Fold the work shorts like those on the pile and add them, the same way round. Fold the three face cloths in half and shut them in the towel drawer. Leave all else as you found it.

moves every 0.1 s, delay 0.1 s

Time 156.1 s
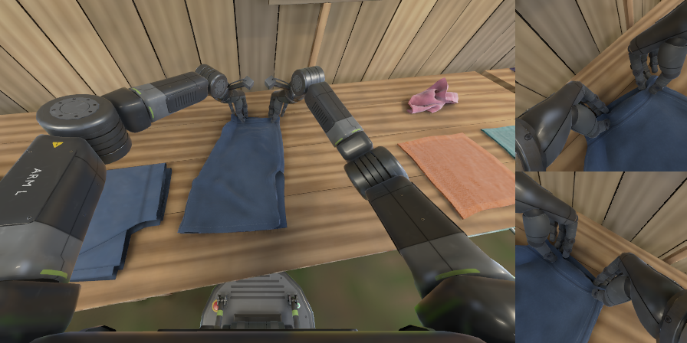C556 R514613393476597491478503597006t516531625i521550626m504553626r488553622l473552610e565581304 L487613394522597495481499402011t514473625i521448626m504447626r488449622l472449610e428554308 E500547

Rt500510498i500496499m500497499r500494500 Lt501490498m500504498
Rt502526491i499488495m501494496 L499504498t502473492i498512495m501507496
Rt504539482i498480491m501490494 Lt504461484i498519491m501510494
Rt504540478i497477488m501488493 Lt505462481i498521489m501511493
Rt504539479 Lt505463481i499522488m501512493
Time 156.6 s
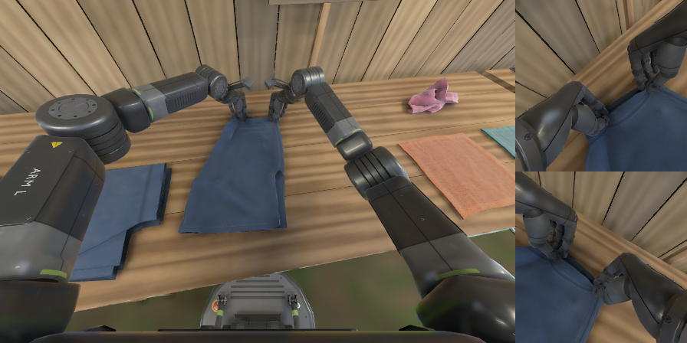C556 R514613393476597491478503597000t516536624i521550626m503551625r488547622l473549610e566581304 L487613394522597495481499402000t515466624i520452625m504450625r488453622l473451610e427554308 E500547

Ri497476488m503488494 Lt505463481i498523488m501512494
Rt505539479
Ri497475487 Lt505463481m503511495
Rt504540478m503488494
Lt505463480m503511494
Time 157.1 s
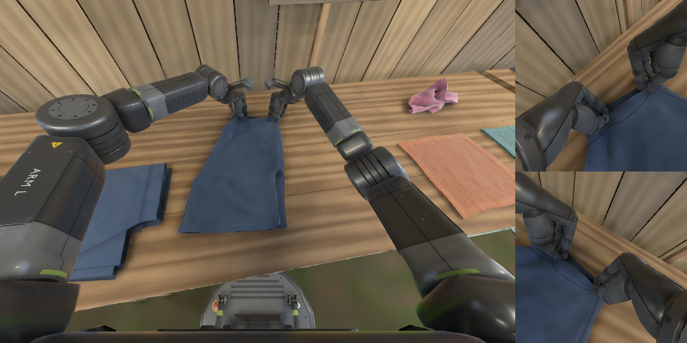C556 R514613393476597491478503597000t516537624i522550626m503549625r488547622l473549610e566582304 L487613394522597495481499402000t516463623i521452625m503453625r488453622l473451610e427554308 E500547

hold
R501502498 L499502499
R501499498 L499498498
R501495498 L499494498
R501489497 L499489497
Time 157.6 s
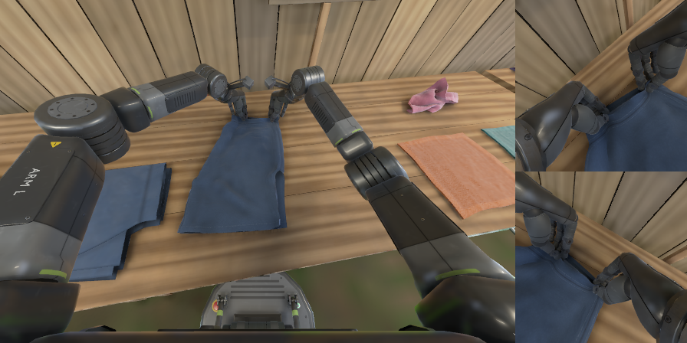C556 R514613392477597491478504597000t517537624i522550626m506550626r488547622l473549610e566581304 L487612393522597494481499402000t515462623i521452625m503453625r488453622l473451610e427553308 E500547

R501484497 L500484497
R501482497 L500482497
R501482497 L500483497
R501484497 L499485497
R501487497 L499486497
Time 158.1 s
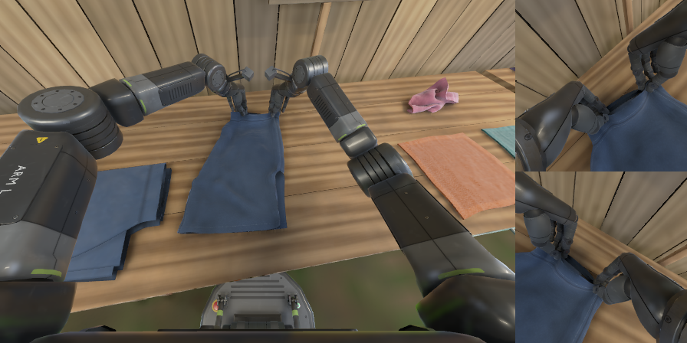C556 R514606391477597491478504597000t517537624i522550626m506550626r488547622l473549610e567579304 L487605392522597494481499402000t515462623i521452625m503453625r488453622l473451610e426550307 E500547

R500489498 L499488498
R500491499 L500492498
hold
R501498499 L500498499
hold
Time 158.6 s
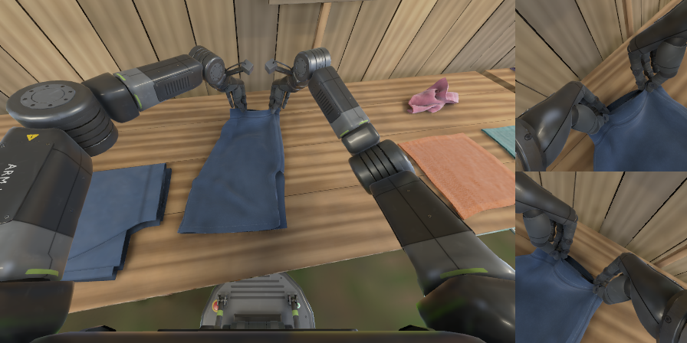C556 R514602391477597491478504597000t517537624i522550626m506550626r488547622l473549610e567577305 L487602392522597494481499402000t515462623i521452625m503453625r488453622l473451610e425548307 E500547

hold
hold
R501491495502500500500 L500491495501500500500
R501483491503500500500 L500483491503500500500
R501474486505500501500 L500473486505500499500e485481495
R500469483506500501500 L501470483505500499500
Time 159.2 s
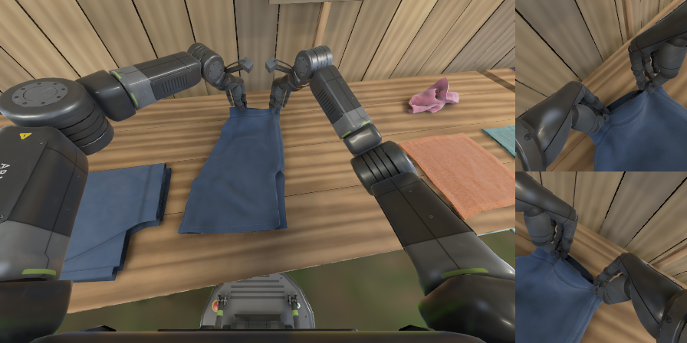C556 R515599389477597493478502598000t517537624i522550626m506550626r488547622l473549610e568578304 L487599391522597496481500402000t515462623i521452625m503453625r488453622l473451610e423546306 E500547

R501468480507500501500 L501468480506500499500
R501469478507499502500 L501469478506500499500
R501472475508499502500 L501471475507500498500
R500472473509500502500 L501472474508500498500
R500474471509500502500 L501474471509500498500
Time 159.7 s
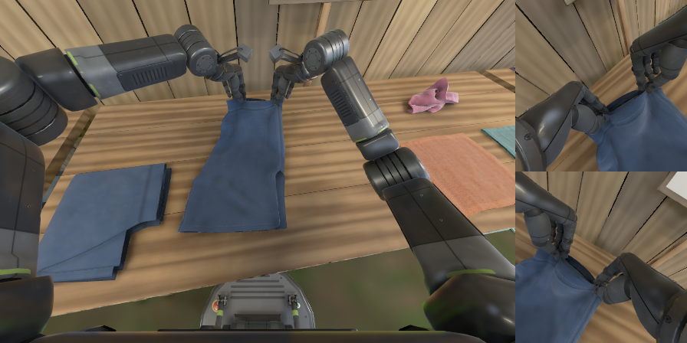C556 R515585381474597505478489597000t517537624i522551626m506550626r488547622l473549610e576581302 L487584382524597506481511402000t515462623i521452625m503453625r488453622l473451610e412536301 E500547

R501476470509500502500 L501476470510500498500
R501480471509499502500 L501480471509500498500e482490487
R501483473508499502500e515505492 L501483473508501498500
R501487478506500502500 L500487477506501499500
R500491483504500501500 L500491482504500499500
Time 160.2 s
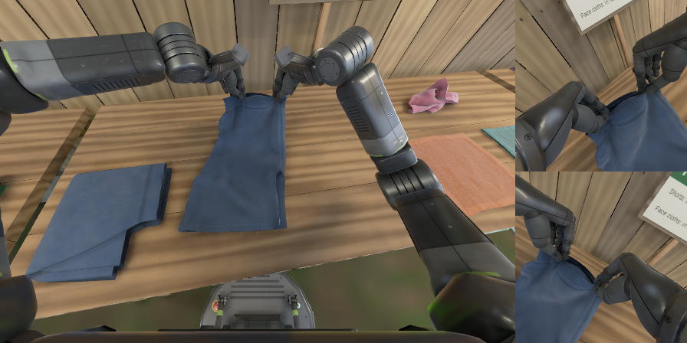C556 R515574368471594520478473594000t517537624i522551626m506550626r488547622l473549610e584585298 L488573369527594522482527405000t515462623i521452625m503453625r488453622l473451610e402530294 E500547

R500495490 L500495490
hold
hold
hold
hold
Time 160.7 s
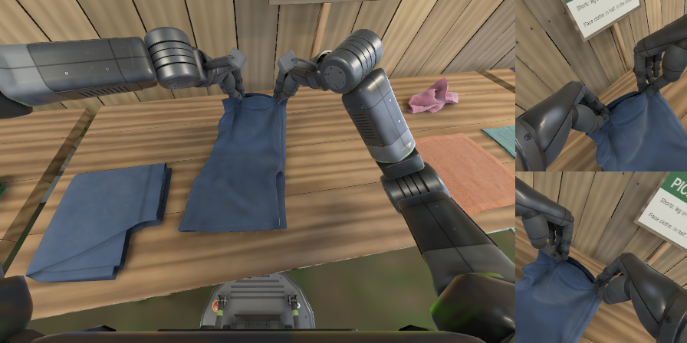C556 R515572364470593524479469593000t517537624i522551626m506550626r488547622l473549610e586585297 L488571365528593525482531406000t515462623i521452625m503453625r488453622l473451610e399530293 E500547

hold
B493500500
B481500500
B467500500
B455500499
B446500499
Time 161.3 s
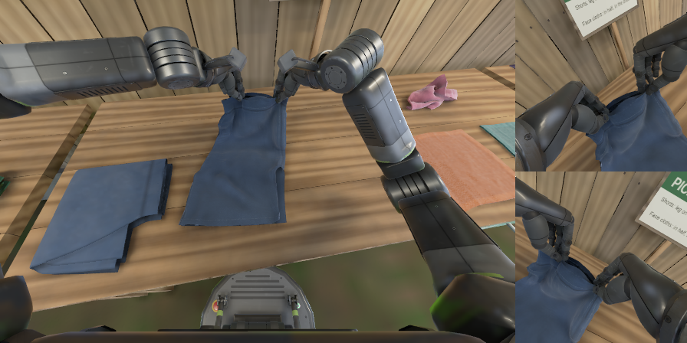C556 R515572362470593523479470593000t517537624i522551626m506550626r488547622l473549610e586585295 L488571363528593525482530406000t515462623i521452625m503453625r488453622l473451610e399530290 E500547

B441500499
B438500500
B439500500
B444500499
B453500499
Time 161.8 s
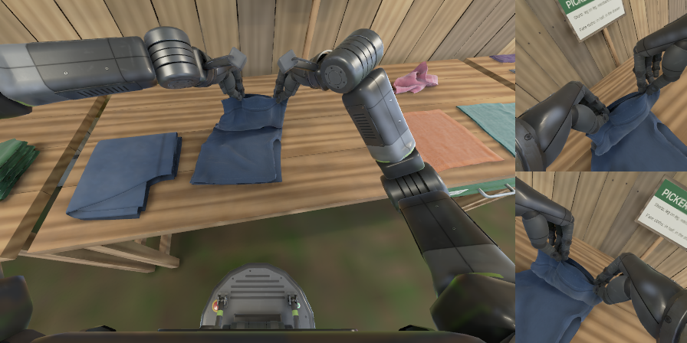C556 R515572363470593523479470593000t517537624i522551626m506550626r488547622l473549610e586585297 L488571365528593525482531406000t515462623i521452625m503453625r488453622l473451610e399530293 E500547

B462500500
B474500500
B487500500
hold
hold
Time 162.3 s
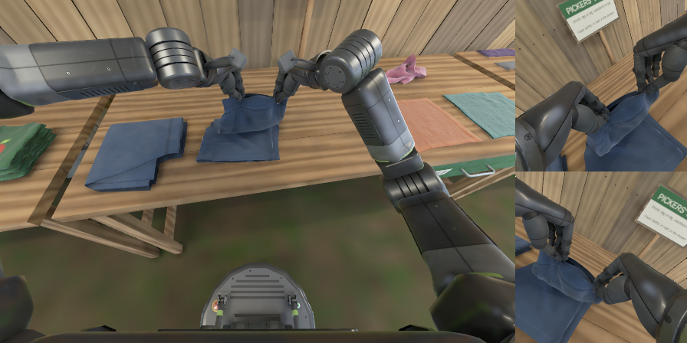C556 R515571364470592524479469593000t517537624i522551626m506550626r488547622l473549610e586585298 L488571365528593525482531407000t515462623i521452625m503453625r488453622l473451610e400531294 E500547

hold
hold
hold
hold
hold
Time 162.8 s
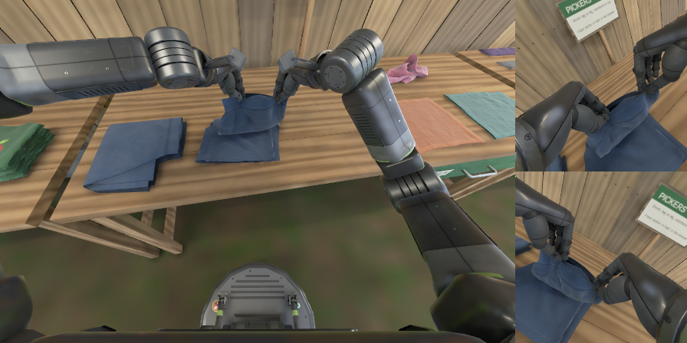C556 R515571363470592524479469593000t517537624i522551626m506550626r488547622l473549610e586585297 L488571365528593525482531407000t515462623i521452625m503453625r488453622l473451610e399530293 E500547

hold
R500499499 L500499499
hold
hold
hold
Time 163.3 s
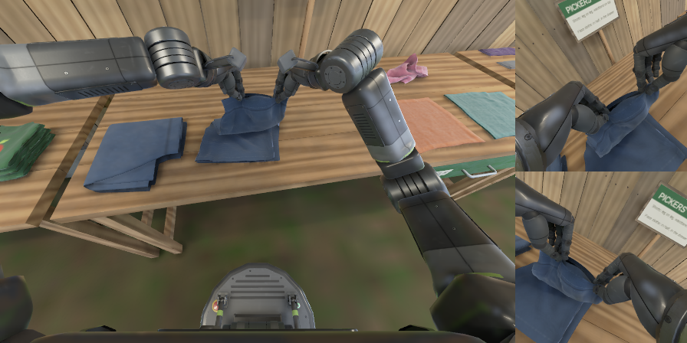C556 R515572363470593523479470593000t517537624i522551626m506550626r488547622l473549610e586585297 L488571365528593525482531406000t515462623i521452625m503453625r488453622l473451610e399530292 E500547

hold
hold
R500501492502500501500 L500501492502500500500
R501504484504500501500 L501505483504500499500
R501509476506500501500 L501509474506500499500
R501511472507500502500 L501511470507500499500
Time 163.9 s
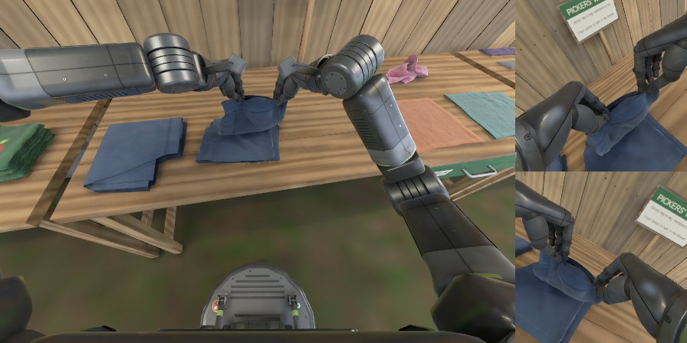C556 R515573361469592526479467592000t517537624i522551626m506550626r488547622l473549610e587587295 L488572362528592527482533407000t515462623i521452625m503453625r488453622l473451610e398531292 E500547

R500514470508499502500 L500515469507500499500
R501516471508499502500 L500517469508500499500e490517496
R500518472508499502500 L500518470508500499500e492517497
R500519473507500502500 L500519470507500498500e492519497
R500520473506500502500 L501519472506500498500
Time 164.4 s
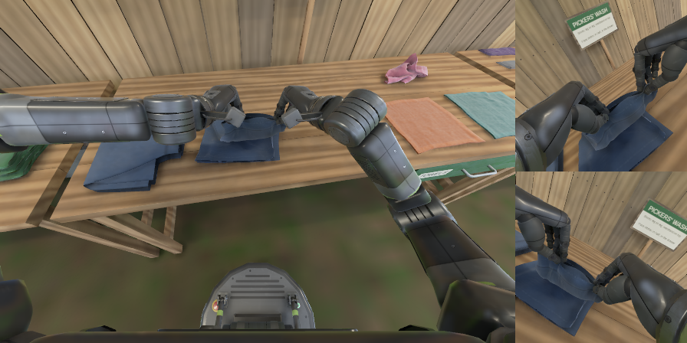C556 R515581346466586539480453586000t517538624i522551626m506550626r488547622l473549610e595600281 L488580347530586540483546413000t515462623i521452625m503453625r488453622l473451610e392541289 E500547

R500521475506500501500 L501521473506500499500
R500522477505500501500 L500523474506500499500
R500524478505500501500 L500524475506500499500
R500525479505500502500 L500525477506500499500e500526500
R500525480506500501500 L501526479506500499500e502525501
